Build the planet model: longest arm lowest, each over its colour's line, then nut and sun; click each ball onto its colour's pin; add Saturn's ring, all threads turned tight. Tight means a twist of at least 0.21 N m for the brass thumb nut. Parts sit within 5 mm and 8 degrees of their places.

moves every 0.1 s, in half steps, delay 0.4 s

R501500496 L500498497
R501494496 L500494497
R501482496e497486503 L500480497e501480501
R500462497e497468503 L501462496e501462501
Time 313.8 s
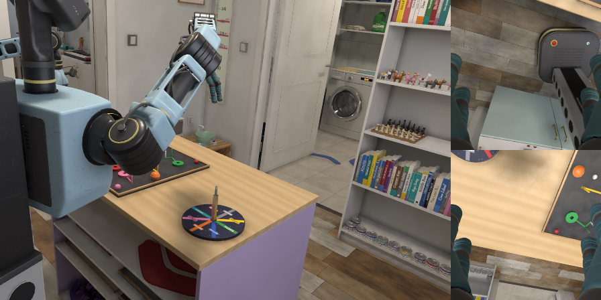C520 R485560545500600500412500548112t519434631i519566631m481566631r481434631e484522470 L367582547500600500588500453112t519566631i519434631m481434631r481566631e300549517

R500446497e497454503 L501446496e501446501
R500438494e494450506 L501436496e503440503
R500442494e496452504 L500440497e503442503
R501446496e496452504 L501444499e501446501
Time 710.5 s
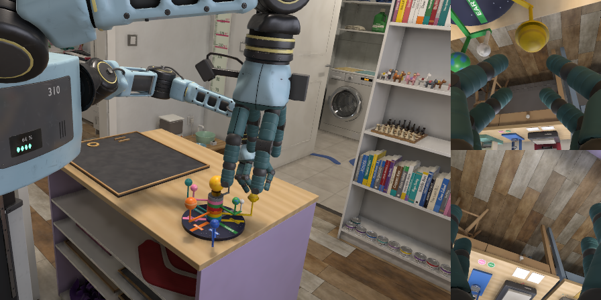C520 R509541363500600500532500595112t519434631i519566631m481566631r481434631e435504352 L531611491519593469589498546035t519526631i519476631m481477630r481523630e451550540

L413480395531540511500
L413484395530540512500
L427488415524534512500
L456492448514522508500
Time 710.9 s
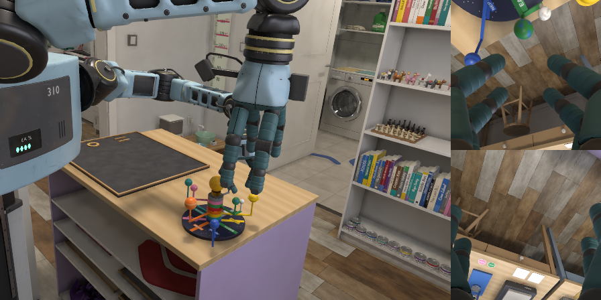C520 R509541363500600500532500595112t519434631i519566631m481566631r481434631e435504352 L516606473509598485597495523037t519527631i519474631m481474631r481526631e457555536

hold
L493498496501502501500
hold
hold
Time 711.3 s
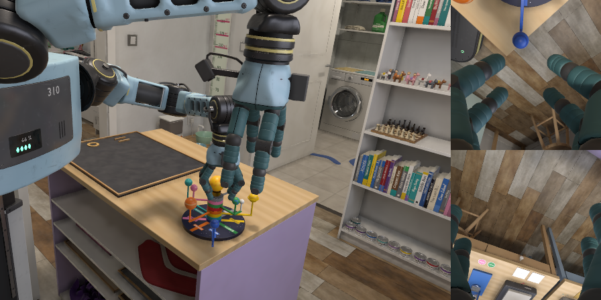C520 R509541363500600500532500595112t519434631i519566631m481566631r481434631e435504352 L503603458501600500600499502037t519527631i519473631m481474631r481526631e467563525

hold
hold
L499500499
L499514499
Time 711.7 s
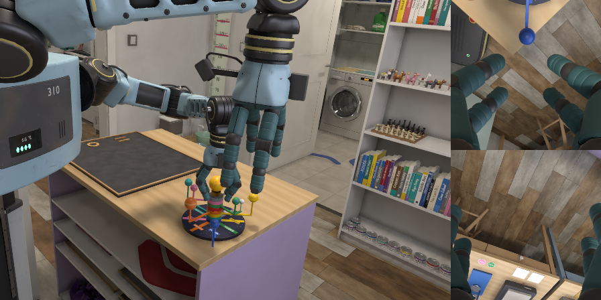C520 R509541363500600500532500595112t519434631i519566631m481566631r481434631e435504352 L503603458501600500600499501037t519527631i519473631m481474631r481526631e467563524

L499540499
L497562497
L497572497500500500500
L497574497
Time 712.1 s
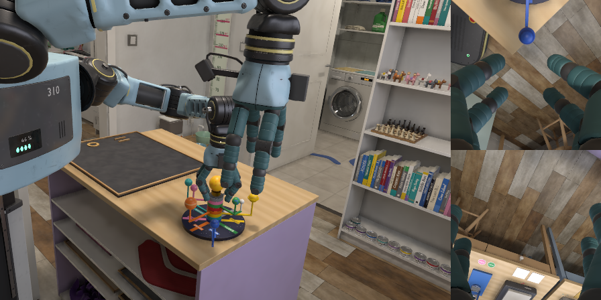C520 R509541363500600500532500595112t519434631i519566631m481566631r481434631e435504352 L503605458500600500600500501037t519527631i519473631m481474631r481526631e467563524

L499572499
L499566499
L499556499
L500538500
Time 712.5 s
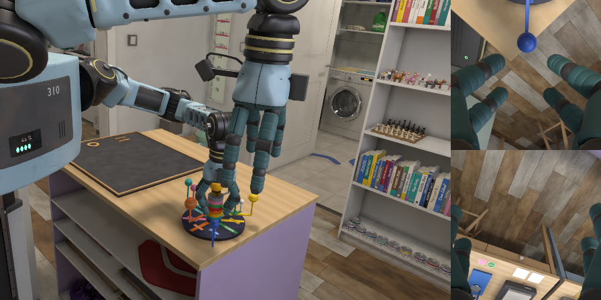C520 R509541363500600500532500595112t519434631i519566631m481566631r481434631e435504352 L503616457500600500600500501037t519527631i519473631m481474631r481526631e466567524

L503518500
L507504499
L510500498
L510498498
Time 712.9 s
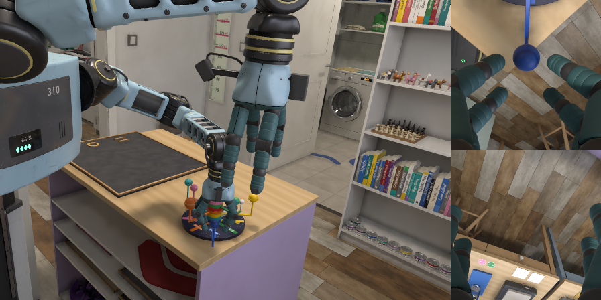C520 R509541363500600500532500595112t519434631i519566631m481566631r481434631e435504352 L503627457500600500600500501037t519527631i519473631m481474631r481526631e465570524

L508498500
L507498499
hold
L501498499i500503499
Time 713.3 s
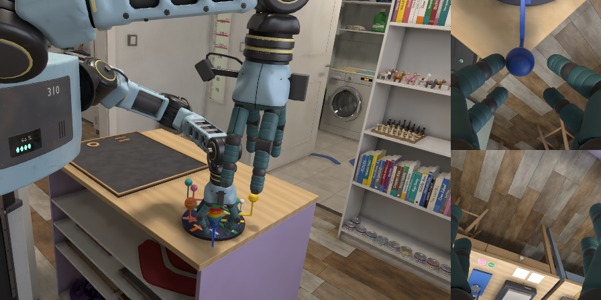C520 R509541363500600500532500595112t519434631i519566631m481566631r481434631e435504352 L505628457500600500600500501038t519527631i519472631m481474631r481526631e465570523

Li500505499
Li500506499
Li500507499
hold
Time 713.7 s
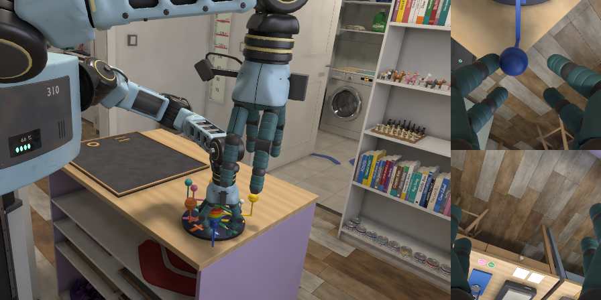C520 R509541363500600500532500595112t519434631i519566631m481566631r481434631e435504352 L506628457500600500600500501041t519527631i519470631m481474631r481526631e466570522

Li500508499
L500498500i500509499
L506498500
Li500509498
L506500500i500511498
hold
Li500513497
Li500514497
Li500515497
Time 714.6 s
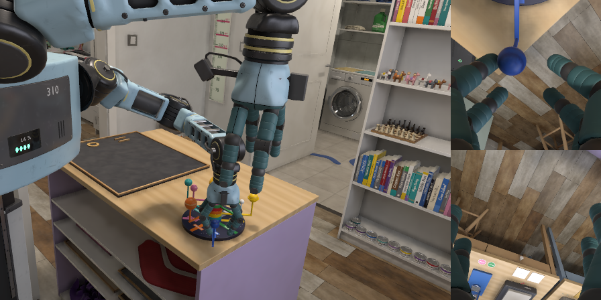C520 R509541363500600500532500595112t519434631i519566631m481566631r481434631e435504352 L507628457500600500600500502042t519527631i519469632m481474631r481526631e466571522

Li500516497
Li500517496
L506498500
L508498500i500518496
hold
L506500500i500519495
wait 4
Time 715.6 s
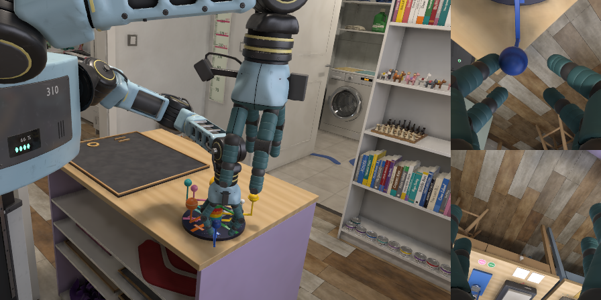C520 R509541363500600500532500595112t519434631i519566631m481566631r481434631e435504352 L507628457500600500600500502038t519527631i519473631m481474631r481526631e466571522

Li500510497
Li500508498
Li500506498
Li500504499
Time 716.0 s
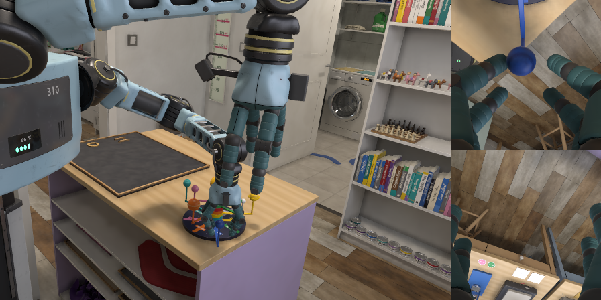C520 R509541363500600500532500595112t519434631i519566631m481566631r481434631e435504352 L508628457500600500600500502032t519527631i519478630m481474631r481526631e466571522

Li500502499
Li500501500
Li500499500
Li500498500
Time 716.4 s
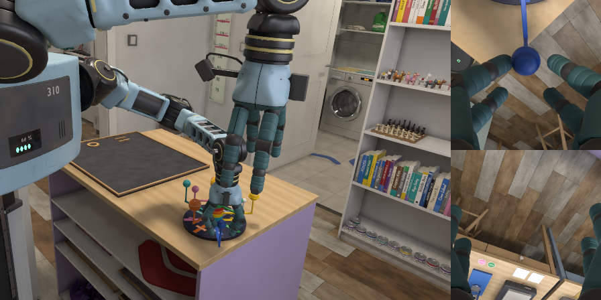C520 R509541363500600500532500595112t519434631i519566631m481566631r481434631e435504352 L508628457500600500600500501030t519527631i519481630m481474631r481526631e466571522

L494498500i500496501
L487498499i500495501
L484482499i500494501
L490452499
L496424499
L497412500
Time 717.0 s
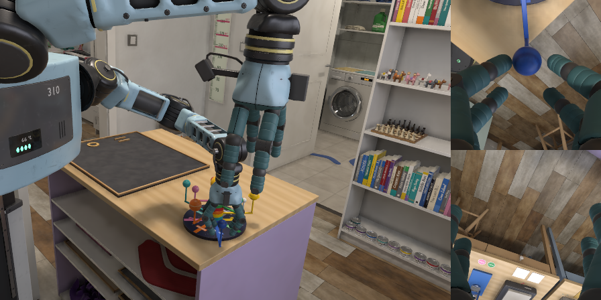C520 R509541363500600500532500595112t519434631i519566631m481566631r481434631e435504352 L508628458500600500600500501032t519527631i519479630m481474631r481526631e466570522

L497410500
L499410499
L497428497
L497458497
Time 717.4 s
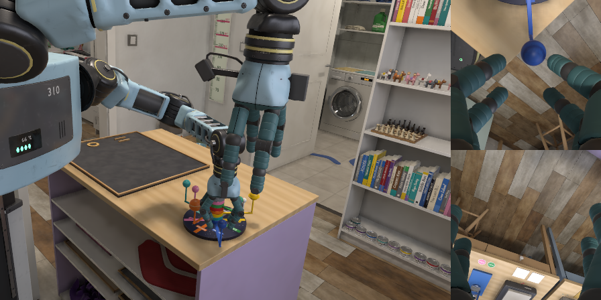C520 R509541363500600500532500595112t519434631i519566631m481566631r481434631e435504352 L506617457500600500600500501037t519527631i519474631m481474631r481526631e467567523

L497484500
hold
hold
hold
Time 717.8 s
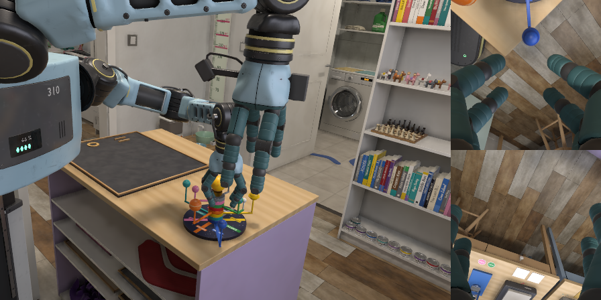C520 R509541363500600500532500595112t519434631i519566631m481566631r481434631e435504352 L506604457501600500600499501037t519527631i519474631m481474631r481526631e469564523

Lt500502500i500498501m500498500r500503501
L497498497t500511502i500488503m500488502r500512503
Lt500525503i500479503m500474503r500522503
Lt500533500i500467500m500469501r500533500
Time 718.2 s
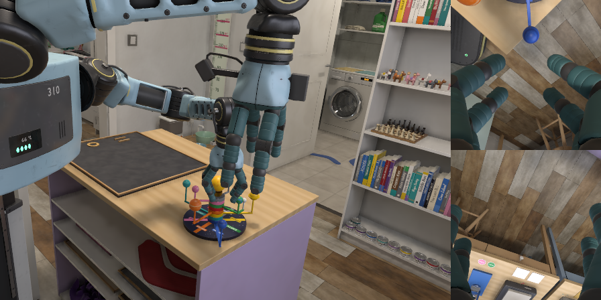C520 R509541363500600500532500595112t519434631i519566631m481566631r481434631e435504352 L506604458500600500600500501037t519527631i519474631m481474631r481526631e469564523

Lt500526498i500470498m500471498r500530498
Li500479497m500481497r500521497
Lt500507499
Lt500504499
hold
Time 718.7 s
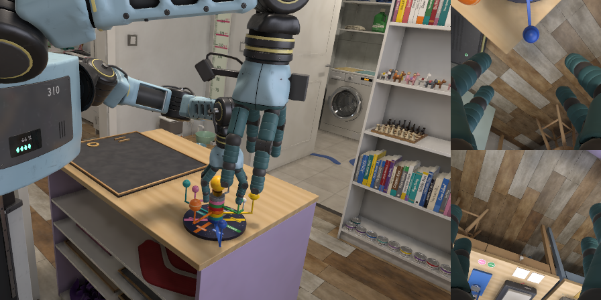C520 R509541363500600500532500595112t519434631i519566631m481566631r481434631e435504352 L506604457500600500600500501098t518559633i519445633m481445634r481556633e469564522

B498501500
B491505500
B481509500
B471514500
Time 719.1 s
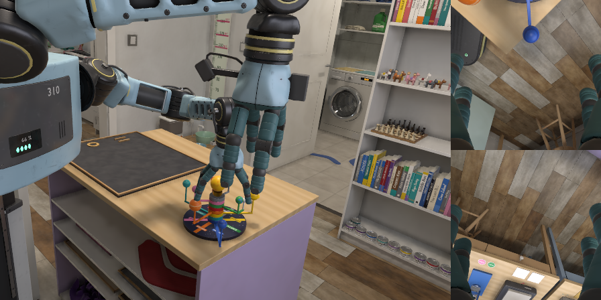C520 R509541363500600500532500595112t519434631i519566631m481566631r481434631e435504352 L506604457500600500600500501112t518566631i519435631m481435632r481565631e469564522

B462519500
B454523500
B449525501
B445527501
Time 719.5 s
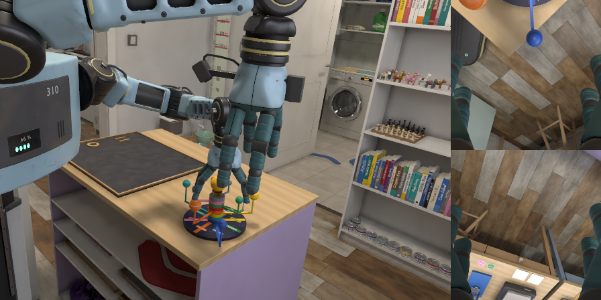C520 R506542366499600500532500595112t519434631i519566631m481566631r481434631e429503357 L503604461500600500600500501112t518566631i519435631m481435631r481566631e463564529

B442528500
B441529500
B442528500
B445527500
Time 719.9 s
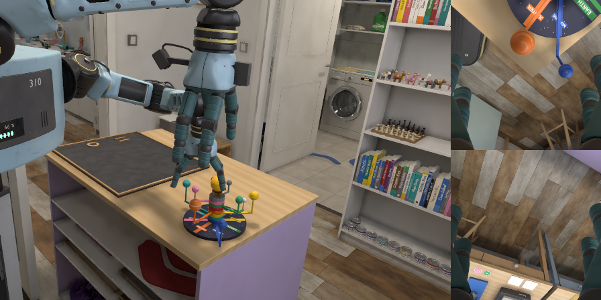C520 R489541384500600500532500595112t519434631i519566631m481566631r481434631e412504375 L485603478500600500600500501112t518566631i519435631m481435631r481566631e445564546

B449525500
B455522500
B462518500
B470515500
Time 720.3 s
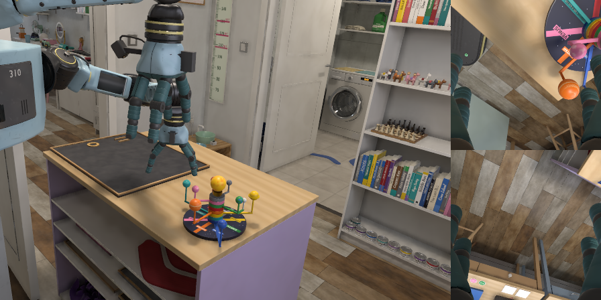C520 R466541406500600500532500595112t519434631i519566631m481566631r481434631e392504395 L463603501500600500600500501112t518566631i519435631m481435631r481566631e425564565

B480510500
B490505500
hold
hold
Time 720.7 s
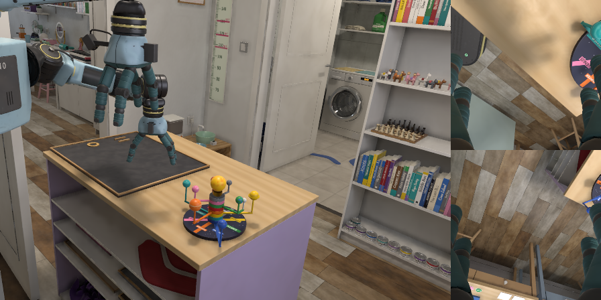C520 R453541419500600500532500595112t519434631i519566631m481566631r481434631e379504408 L450603513500600500600500501112t518566631i519435631m481435631r481566631e412564578

hold
hold
hold
hold
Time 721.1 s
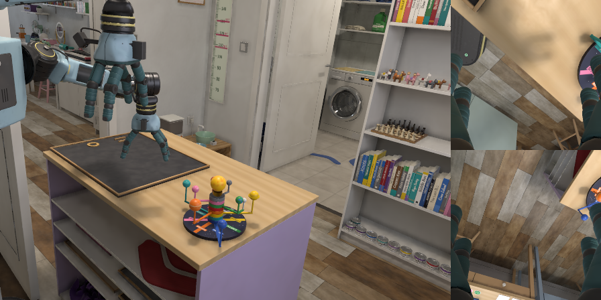C520 R450541421500600500532500595112t519434631i519566631m481566631r481434631e377504410 L447604516500600500600500501112t518566631i519435631m481435631r481566631e410564580

hold
hold
hold
hold
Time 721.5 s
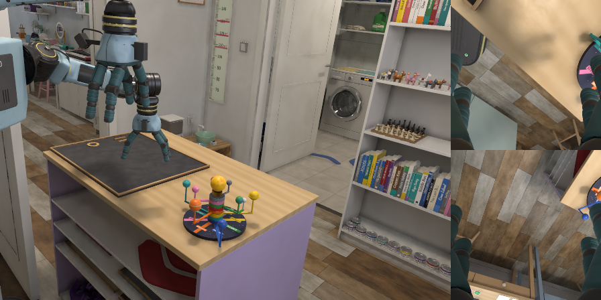C520 R450541422500600500532500595112t519434631i519566631m481566631r481434631e376504410 L447603516500600500600500501112t518566631i519435631m481435631r481566631e410564581

hold
L484508548500492500500t500492500i500507500m500506500r500493500
L471518595500482500500t500488500i500512500m500511500r500488500
L459524628500476500500t500488500i500512500m500511500r500488500
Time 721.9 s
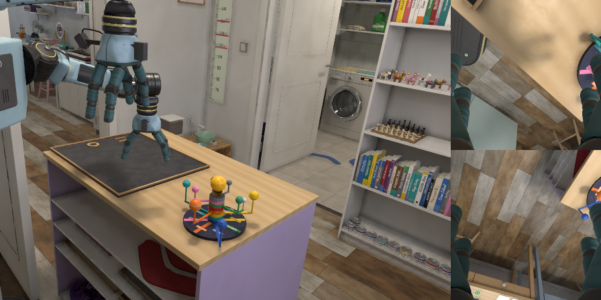C520 R451541421500600500532500595112t519434631i519566631m481566631r481434631e376504410 L447604516500600500600500501112t518566631i519435631m481435631r481566631e410564581

L453524633500474500500t500489500i500511500m500510500r500489500
L451524633500474500500t500488499i500511499m500510499r500489499
L448524631501474501500t500488494i500511496m500510499r500489496
L446522629501474501500t500487487i500511490m500510494r500489490
